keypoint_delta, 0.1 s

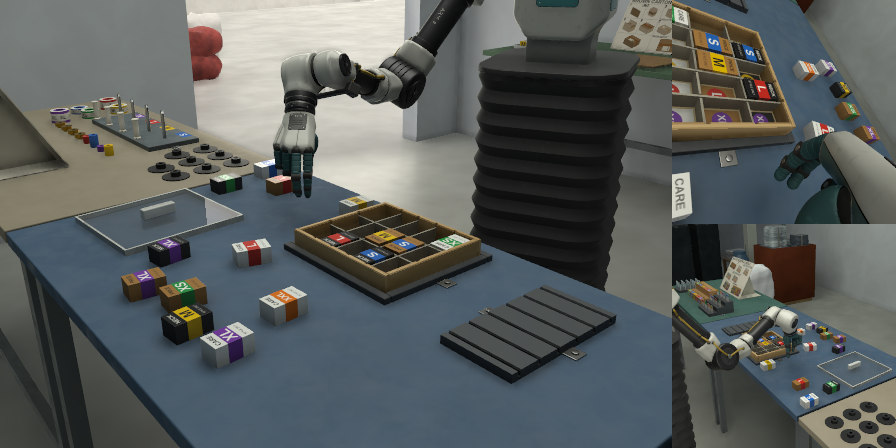R -66 425 1250, 0 100 -1, -10 -1 -99, 48, tips 15 15 125, 23 78 126, 6 79 125, -10 40 66, -22 39 59. Base. Camera 499, -1 38 93, 100 2 0

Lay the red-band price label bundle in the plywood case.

R485499537489499507513500498t500500501i500500500m500500500r500500500l500500500 B500500500
